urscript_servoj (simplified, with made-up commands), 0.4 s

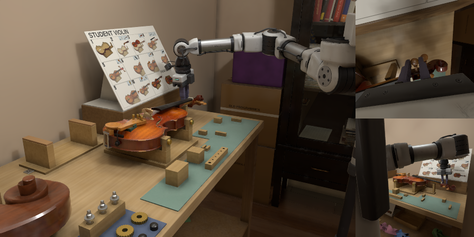R joints 57 101 -98 78 -85 89 -153, 807 -224 86, -2 -14 -99, -13 -98 14, 20. Torso joints 625. Base. Camera 362 1058 464, 33 -89 -33, -94 -35 0
servoj([0.9984, 1.7549, -1.7066, 1.3565, -1.4815, 1.5466, -2.6629])
rq_move(208)
set_torso([0.625])
set_base([0.000, 0.000, 0.0000])

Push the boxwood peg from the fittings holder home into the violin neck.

servoj([1.0268, 1.7229, -1.6656, 1.3279, -1.4247, 1.5352, -2.7161])
rq_move(214)
set_base([0.000, 0.000, -0.0005])
